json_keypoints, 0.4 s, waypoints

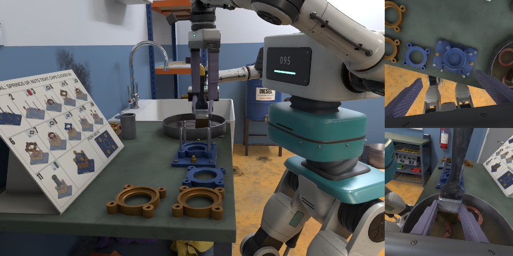R 283 -322 72, 34 84 -43, 92 -38 -1, 50. L 368 -61 204, 0 0 -100, 0 -100 0, 128. Base. Camera 648 726 331, -28 -92 -27, -95 30 -2
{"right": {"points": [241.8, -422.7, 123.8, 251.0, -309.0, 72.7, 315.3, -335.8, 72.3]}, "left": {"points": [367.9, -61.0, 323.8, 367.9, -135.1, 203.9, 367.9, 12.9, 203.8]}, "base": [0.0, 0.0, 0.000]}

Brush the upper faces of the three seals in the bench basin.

{"right": {"points": [192.0, -401.9, 122.4, 207.0, -290.3, 71.3, 261.9, -313.9, 70.8]}, "left": {"points": [367.9, -60.9, 323.7, 367.9, -135.0, 203.7, 367.8, 13.0, 203.7]}}
